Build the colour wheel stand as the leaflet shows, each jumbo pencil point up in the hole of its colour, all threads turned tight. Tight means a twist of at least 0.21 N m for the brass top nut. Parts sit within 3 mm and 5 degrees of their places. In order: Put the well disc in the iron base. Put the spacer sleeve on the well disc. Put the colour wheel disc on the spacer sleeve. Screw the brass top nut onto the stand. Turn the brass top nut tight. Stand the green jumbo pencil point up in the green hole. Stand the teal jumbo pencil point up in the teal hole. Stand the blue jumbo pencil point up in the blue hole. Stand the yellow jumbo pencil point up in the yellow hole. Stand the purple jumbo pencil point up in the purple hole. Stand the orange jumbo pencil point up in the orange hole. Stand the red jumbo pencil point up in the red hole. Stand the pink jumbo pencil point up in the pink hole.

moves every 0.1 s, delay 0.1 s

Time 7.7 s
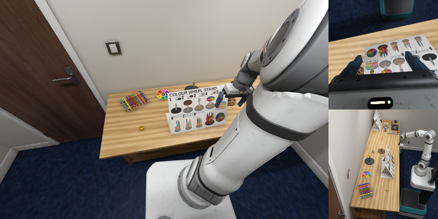C552 R581618349500600500400500493110e542514278

hold
R504499508501498500500
R510499520502496500500
R518499534503493501500
R525498545504491501500
R528497551504489501500
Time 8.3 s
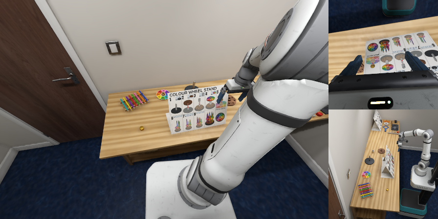C552 R587618359499600503401500486110e545515284

R528497553505489501500
R527497553505489501500
R526496551505490501500
R522497542504491501500
R516498531504494500500
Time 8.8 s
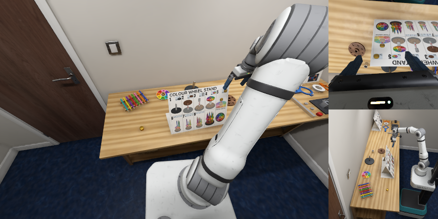C552 R601616387495599511406499466110e560525306

R510498517503496500500
hold
R501500501
hold
hold
B503500500
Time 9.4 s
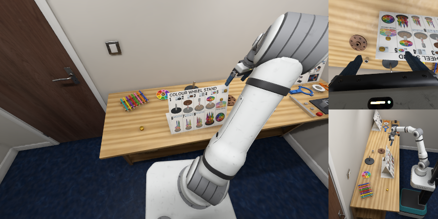C552 R604616392495599513407500462110e562527309

B510500500
B520500500
B530500500
B537500500
B542500500
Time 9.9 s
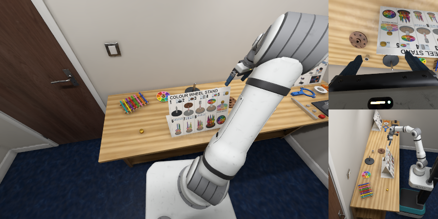C552 R604616392495599513407500462110e562527312

B545500500
B545500500
B542500500
R500499499 B536500500
B527500500
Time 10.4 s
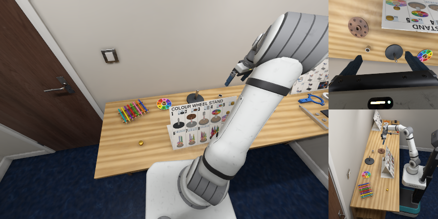C552 R604616392495599513407500462110e562527311

B517500500
hold
hold
hold
hold
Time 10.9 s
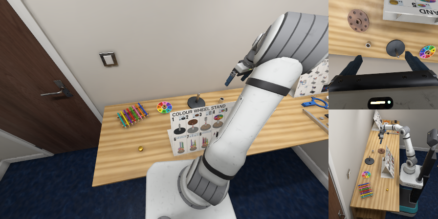C552 R604616392495599513407500462110e562527309

R506509501498499499500
R514520500496499497460
R523533500493498496460
R528540501492497495460
R530545501491496495460
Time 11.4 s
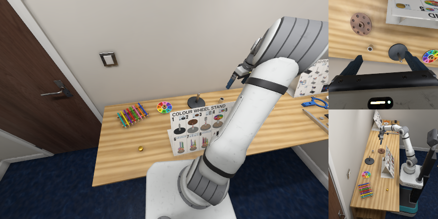C552 R611625392498600506408501460100e567533317

R531545501491496494467
R530546500490496494500
R530546500490496494500
R530546500490496494500
R530546500490497494500
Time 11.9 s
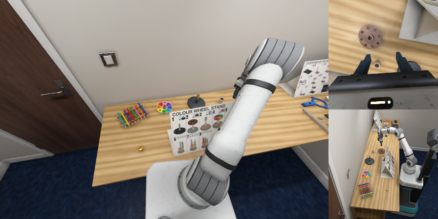C552 R627649393508599488412502453062e578550331

R529546500490496494500
R527547500490496494500
R524546499490496495500
R520542499490496495500
R514533499491496495500
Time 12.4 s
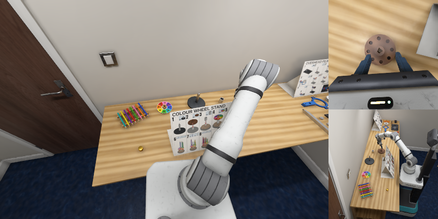C552 R640674392518594471415500447062e586574343

R507523499494497496500
R502512499497499498500
hold
hold
R500499500
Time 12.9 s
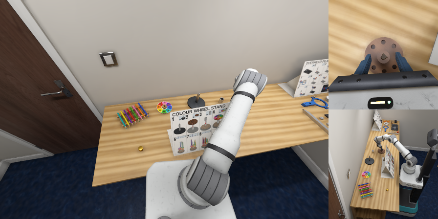C552 R643682392523591465417500445062e587581346

R500501500
R500511500
R500522500
R500523500
R500517500
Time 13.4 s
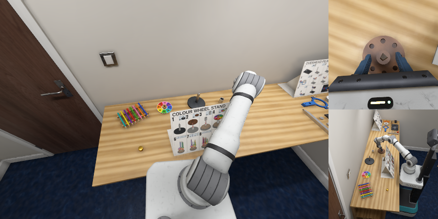C552 R643688392523591465417500445062e587584346

R500509500
hold
hold
R500500500500499500466
hold
hold
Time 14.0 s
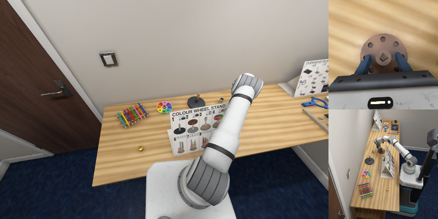C552 R643691392524591465417500444062e588587347

hold
R500499499
hold
hold
hold
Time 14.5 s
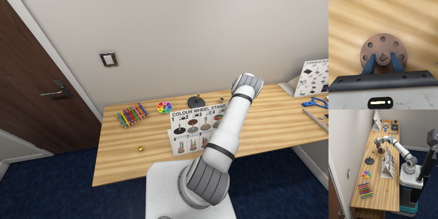C552 R643691392524591465417500444038e588587347

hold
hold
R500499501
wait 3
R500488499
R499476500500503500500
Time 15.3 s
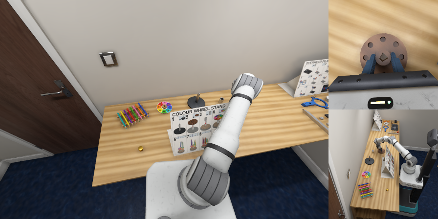C552 R643691392524591465417500444038e588587347

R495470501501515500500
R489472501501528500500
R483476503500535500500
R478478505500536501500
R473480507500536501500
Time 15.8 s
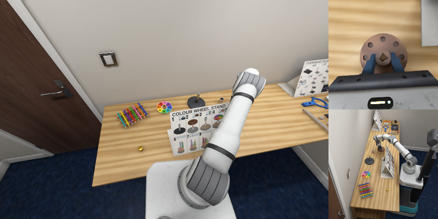C552 R638677393509591459402501481038e588584346

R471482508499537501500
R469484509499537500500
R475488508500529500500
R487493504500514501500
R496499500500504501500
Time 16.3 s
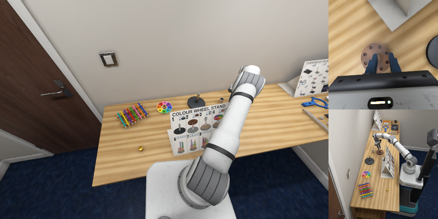C552 R625669398485591462407500538028e587583347

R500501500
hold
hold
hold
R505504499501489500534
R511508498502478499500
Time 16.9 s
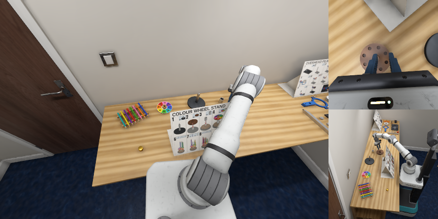C552 R624669398484591462408500539028e587583346

R514511497501471499500
R515512497500469499500
R515515498500468500500
R514517498499468500500
R511518499499472499500
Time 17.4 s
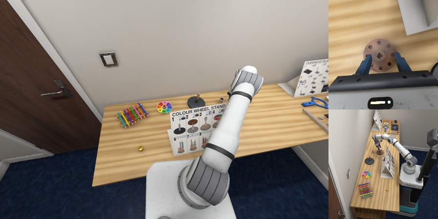C552 R631675396504591460400500491062e585583348

R506517500499478499500
R503510500499487500500
R501504500
hold
hold
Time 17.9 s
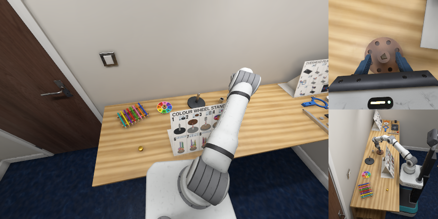C552 R634682396517591461409500459062e584583349

hold
hold
hold
R500500499
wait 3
R500511500
R500522500
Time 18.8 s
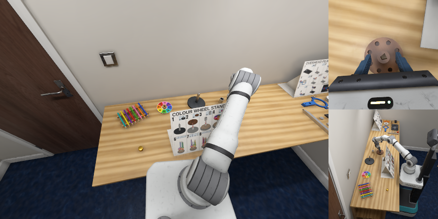C552 R634682396517591461409500459062e584583348

R500525500
R500518500
R500509500
hold
hold
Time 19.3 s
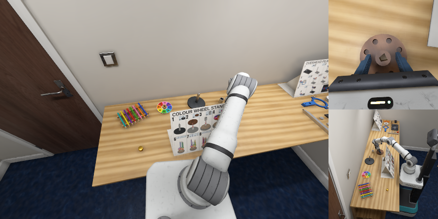C552 R634691396517591461409500459062e585590350

R500500499500500499466
hold
hold
hold
hold
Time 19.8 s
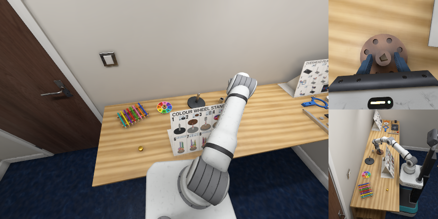C552 R634691396518590461409501459050e585589350

hold
hold
hold
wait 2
R500488500
R499476500500503500500
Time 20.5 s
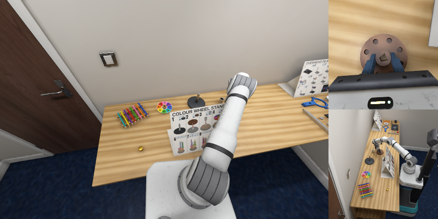C552 R634690396518590461409500459037e584588350

R493468501501515500500
R486470502500528500500
R480472506500535500500
R474475508500537500500
R470477510500537500500
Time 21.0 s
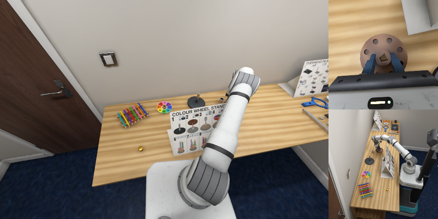C552 R628676398502591458400501498037e584585349

R467479512499538501500
R466480514499538501500
R465480516500537500500
R464480517501537500500
R464481519501537500500
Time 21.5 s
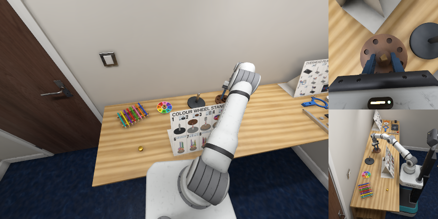C552 R609664406473591468425501566037e582579348

R465482520500538501500
R466482520500537501500
R472484517500531501500
R478488513500524500500
R488494507500514500500
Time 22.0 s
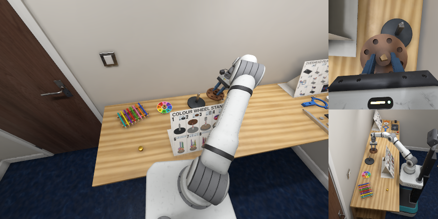C552 R594657414460591487470501595037e578570346

R496497503
hold
hold
R500500499
hold
R493499501500502500500
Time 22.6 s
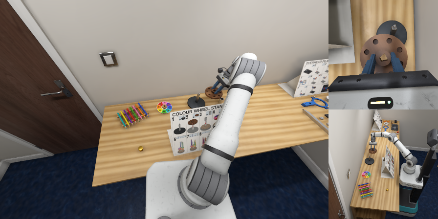C552 R592656416459591490478501598037e577567345

R481499504500505500500
R467500506501507500500
R458500508501507501500
R460500508500506501500
R467501507
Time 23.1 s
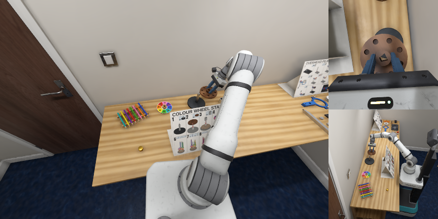C552 R580656418458591494487500599037e571562345

R475503505500502500500
R481505503
R488508502
R495511501
R499512500
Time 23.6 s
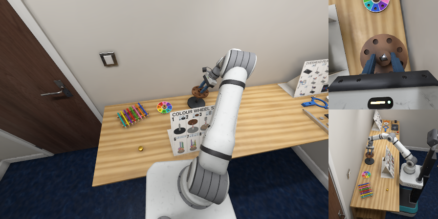C552 R568659421457590496490500600037e565561347

R500511499
R500510499
R501512500
R501517500
R500524500500501500500
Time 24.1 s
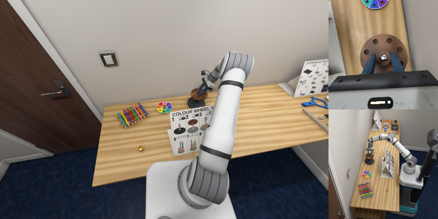C552 R567666421457590496490500600037e566565349

R500529500
R500531500
R500529500
R500527500
R500522500
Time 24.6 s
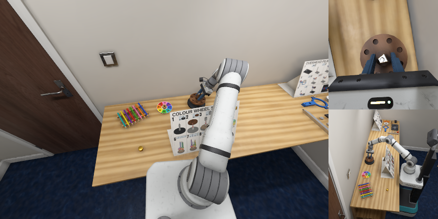C552 R567681421457590496491500600037e567574352

R501517499
R501510499
hold
hold
R500501500500500500517
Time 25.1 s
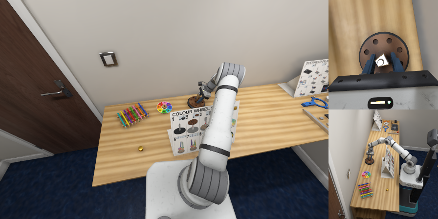C552 R568687421457590496491500600037e568577354

hold
hold
hold
hold
hold
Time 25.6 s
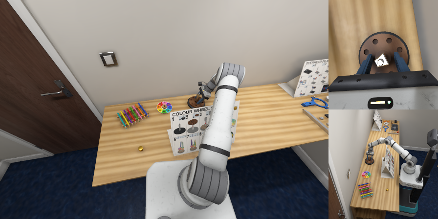C552 R567687421457590496491500600054e568577354

R505489500
R511477500
R517463501
R521458501500501499500
R525461503498505496500
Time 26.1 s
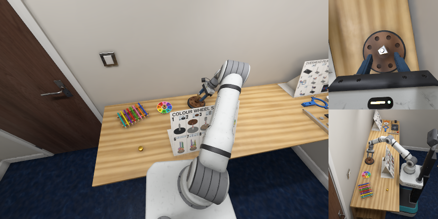C552 R574674421458591497492500600054e570571350

R530472502496510493504
R542487503495516490500
R554500504494521487500
R560510504495523485500
R560516504496523485500
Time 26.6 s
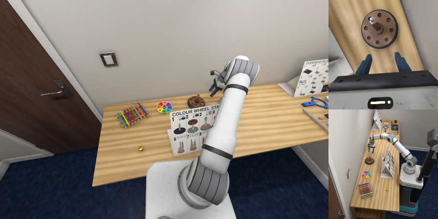C552 R594668423472596498518507598058e574570348

R558519504497523485500
R555523503498522485500
R541523502499520486500
R526520502500516489500
R512512501501509493500
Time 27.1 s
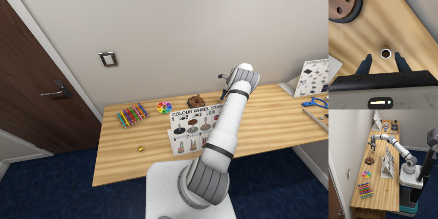C552 R620678424496600500555502584058e581581349

hold
hold
hold
R498512501499500500500
R496523501
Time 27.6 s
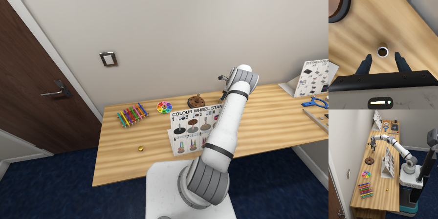C552 R622681425500600501559499581058e582583350

R496526501
R498518500
R500509500
R500503500
R500500500
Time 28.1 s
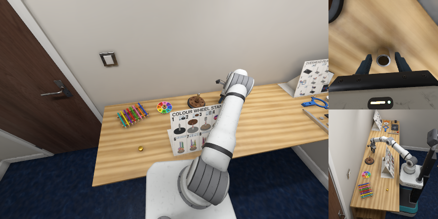C552 R621690425500600500559500581058e582589351

R500500499500500500466
hold
R500499500
hold
hold
R500500500
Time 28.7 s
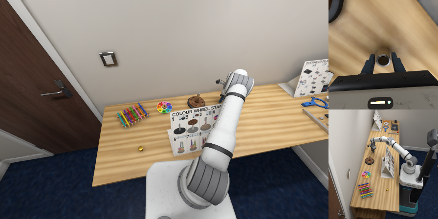C552 R621690425500600500559500581037e582588351

hold
hold
hold
R500500500500500500490
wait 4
R500489500
R498476500500499500500
R490463499500495500500
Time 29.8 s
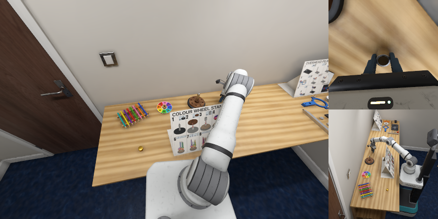C552 R621687424500600500559500581032e581585351

R478460498500491500500
R466460498500489500500
R457464497500488500500
R452468496500488500500
R449471496499488501500
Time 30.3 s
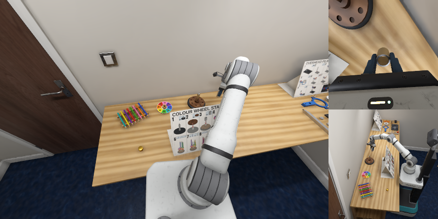C552 R605668424501600501544499590032e570565347

R448474496499488501500
R448477496500488500500
R448480496500488500500
R449484496500488501500
R459493497499488501500
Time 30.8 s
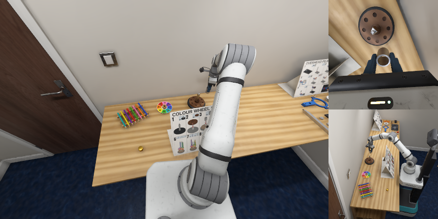C552 R581656422501600501526499597032e558553343

R472501497500489500500
R486503498500493500500
hold
hold
hold
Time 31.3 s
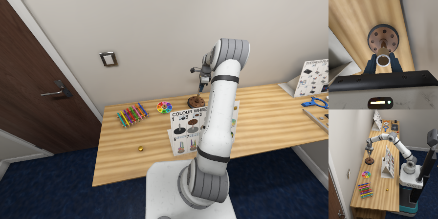C552 R568655421500600500511500599032e552549342

R500505500
R500510501
R501513501
R501512500
R500510499
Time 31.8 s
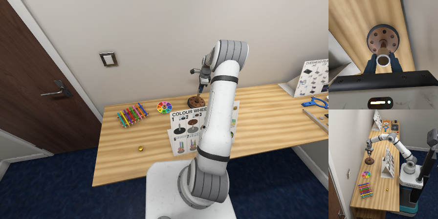C552 R568659421500600500511500599032e552551343

R500509500
R500511500
R500515500
R500521499
R500525500
